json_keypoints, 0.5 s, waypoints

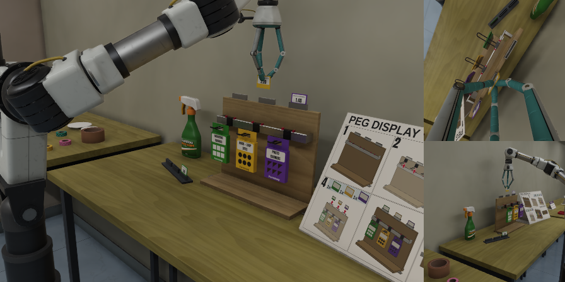R 661 -224 368, 1 0 -100, 100 6 1, 1, tips 0 -7 200, 6 4 199, -6 4 199. Base. Camera -191 -973 485, 63 73 -27, 76 -65 1
{"arm": {"points": [659.8, -224.9, 488.1, 650.1, -225.0, 368.0, 671.3, -223.8, 368.2], "thumb": [0.0, -6.7, 199.9], "index": [5.5, 4.1, 199.5], "middle": [-6.2, 4.2, 199.4]}, "base": [0.0, 0.0, 0.000]}

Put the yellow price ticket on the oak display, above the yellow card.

{"arm": {"points": [666.4, -240.3, 470.7, 657.1, -241.2, 350.6, 677.1, -239.9, 350.7], "thumb": [0.0, -0.7, 198.0], "index": [2.3, -1.4, 197.5], "middle": [-4.1, -0.5, 198.2]}, "base": [0.0, 0.7, 0.000]}
